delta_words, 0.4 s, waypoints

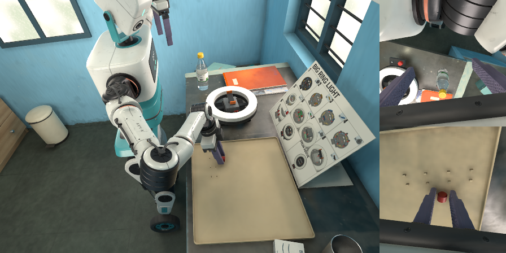R 41 765 555, 24 97 -5, 22 0 98, 30. L -169 447 1037, 0 100 0, -41 0 91, 128. Base. Camera 789, -8 71 70, 99 11 0

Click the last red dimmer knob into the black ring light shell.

R right 0 close 30 B500500500
